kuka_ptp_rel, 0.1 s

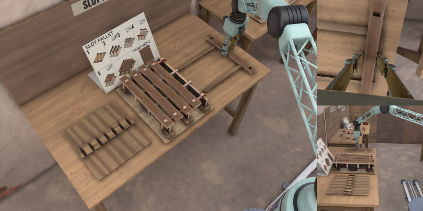R joints 32 72 52 0 56 -30, 920 -552 839, 0 0 -100, -3 -100 0, 54. Torso joints 221. Base. Camera 185 649 2171, 43 -37 -83, -64 -76 1

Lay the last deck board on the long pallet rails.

PTP_REL {A1 0.00, A2 0.04, A3 -0.06, A4 0.00, A5 0.10, A6 0.00}
GRIP(14.3)
